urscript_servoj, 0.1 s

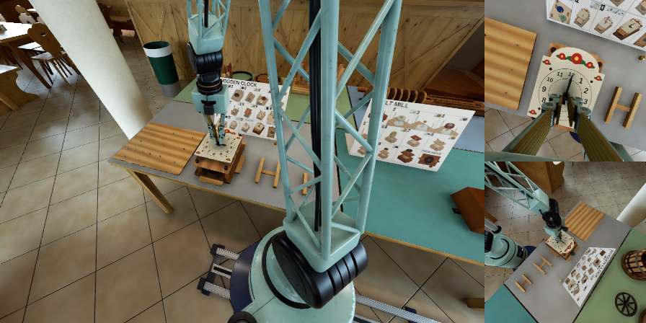R joints 1 21 127 -1 32 37, 596 -12 153, 0 -1 -100, -60 -80 0, 12. Torso joints 36. Base. Head -30 50. Camera 46 172 671, 55 -32 -77, -50 -87 0
servoj([0.0182, 0.3671, 2.2104, -0.0105, 0.5607, 0.6388])
rq_move(237)
set_torso([0.036])
set_base([0.000, 0.000, 0.0000])
set_head([-0.5198, 0.8807])

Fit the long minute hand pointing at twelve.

servoj([0.0182, 0.3683, 2.2112, -0.0105, 0.5586, 0.6389])
rq_move(208)
set_base([0.000, 0.000, 0.0001])
